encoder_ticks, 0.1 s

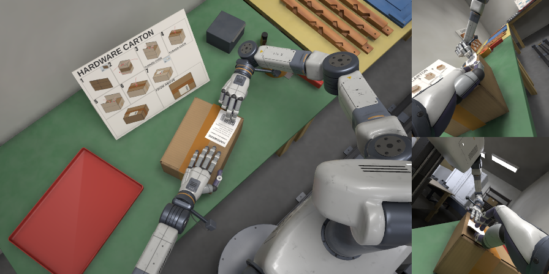R joints 59 38 -86 53 -22 95 62, 481 -177 929, -31 64 -71, -31 63 71, 10, tips 15 36 124, 24 62 125, 6 62 125, -10 40 66, -21 39 59. L joints 32 47 -77 112 44 -14 -2, 398 14 859, 18 -40 -90, -34 83 -44, 36, tips 55 -92 66, 26 -139 102, 4 -148 107, -18 -139 103, -41 -116 93. Torso joints 781. Base. Camera 148 233 2030, 28 -25 -93, -67 -74 0
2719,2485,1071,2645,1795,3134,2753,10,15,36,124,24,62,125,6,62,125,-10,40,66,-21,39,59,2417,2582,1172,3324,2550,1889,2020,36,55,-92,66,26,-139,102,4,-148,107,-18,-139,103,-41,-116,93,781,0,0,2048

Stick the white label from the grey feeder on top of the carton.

2713,2464,1069,2600,1790,3154,2738,14,15,33,125,24,63,125,6,62,125,-10,40,65,-22,39,59,2435,2565,1159,3309,2563,1833,2028,21,56,-92,65,26,-137,104,5,-133,119,-17,-133,108,-41,-114,95,780,0,0,2048
